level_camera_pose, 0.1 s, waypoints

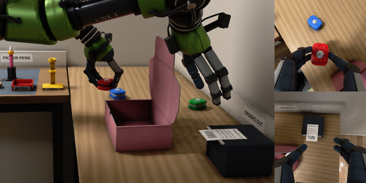R 150 214 800, 42 89 15, 32 1 -95, 71, tips 0 -45 146, 12 44 147, -12 44 147. L -81 323 1237, 19 91 38, 89 0 -45, 37, tips 0 27 145, 12 -28 147, -12 -28 147. Base. Camera 410, 1 27 96, 100 -4 0
R537554450542589515532501405071t500500500i500500500m500500500 L480581559519591538589500455037t500500500i500500500m500500500 B500500500

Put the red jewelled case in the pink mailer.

R537554450542589515532501405072i500501500m500501500 L486576550520591537589500454023t500490497i500509498m500509498 B499500500
